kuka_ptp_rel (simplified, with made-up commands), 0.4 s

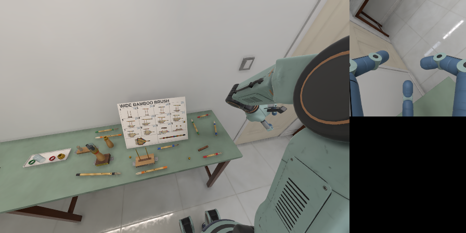R joints 20 7 116 -63 58 -79, 335 -331 291, -12 -80 -59, -24 60 -76, 52, tips 0 -42 144, 26 15 134, -26 15 134. Torso joints 246. Base. Camera 54 192 698, 70 -16 -70, -22 -98 0

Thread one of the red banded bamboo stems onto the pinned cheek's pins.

PTP_REL {A1 0.24, A2 5.05, A3 -5.71, A4 13.26, A5 -4.09, A6 12.21}
GRIP(29.8)
SET_thumb({thumb_x 0.0, thumb_y 11.4, thumb_z -7.3})
SET_index({index_x -3.8, index_y -2.1, index_z -0.8})
SET_middle({middle_x 3.8, middle_y -2.2, middle_z -0.8})
